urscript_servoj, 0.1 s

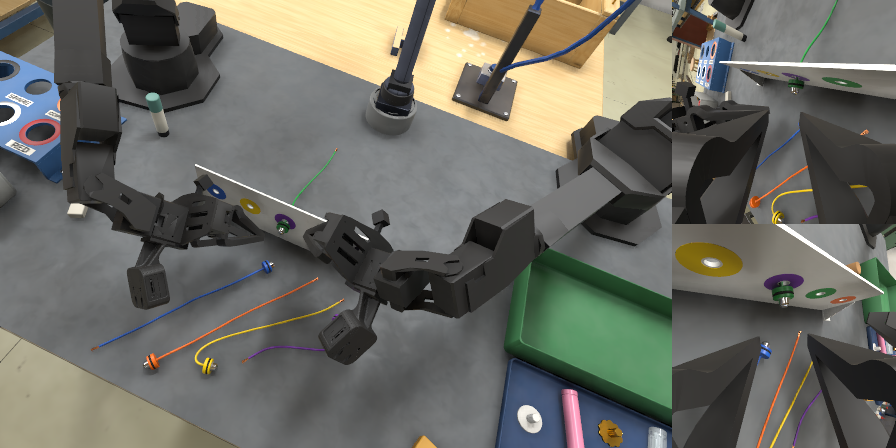R joints 22 28 95 55 71 -2, 409 -156 75, -31 71 -64, 16 70 70, 34. L joints 42 53 41 54 75 28, 409 -64 116, -37 -71 -59, -9 66 -74, 22. Camera 667 -38 565, -55 -1 -84, -23 96 14
servoj([0.3909, 0.4850, 1.6516, 0.9551, 1.2406, -0.0316]) # right
rq_move(124) # right
servoj([0.7407, 0.9308, 0.7157, 0.9347, 1.3161, 0.4936]) # left
rq_move(168) # left

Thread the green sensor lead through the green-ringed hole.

servoj([0.4003, 0.5024, 1.6515, 0.9622, 1.2352, -0.0733]) # right
servoj([0.7413, 0.9770, 0.6427, 0.9414, 1.3402, 0.4597]) # left
